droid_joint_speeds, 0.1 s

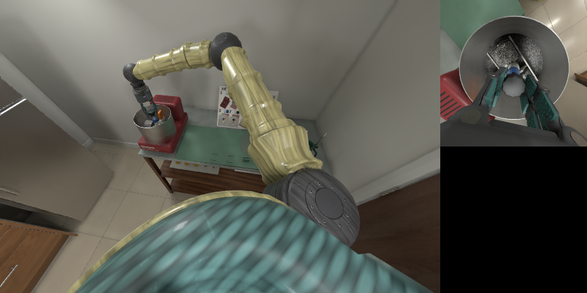R joints 103 27 60 71 109 71 -133, 928 -179 268, 1 0 -100, 16 99 0, 38. Torso joints 800. Base. Head -39 52. Camera 108 -49 841, 47 -39 -79, -64 -77 0

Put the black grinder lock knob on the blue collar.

[-0.02, 0.01, 0.00, 0.01, -0.01, -0.03, 0.00, 0.74, 0.000, 0.000, 0.000, 0.00, 0.00, 0.00]
